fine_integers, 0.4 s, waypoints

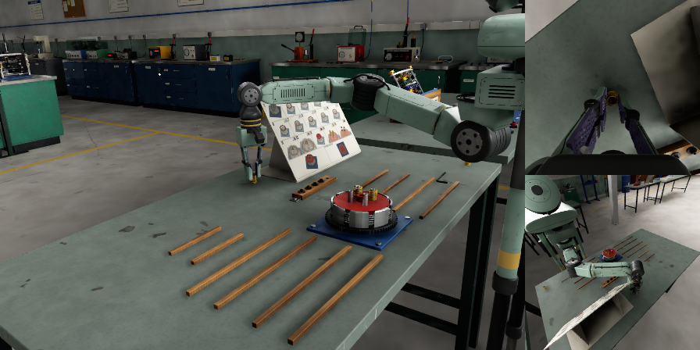R 830 199 35, 0 0 -100, -50 -87 0, 18. Base. Camera -47 1216 468, 60 -73 -31, -78 -63 -4
83045,19873,3500,30350,-8094,36,1772,0,0,0

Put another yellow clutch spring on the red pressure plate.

81054,21685,5898,30356,-8088,40,1022,9,0,-2
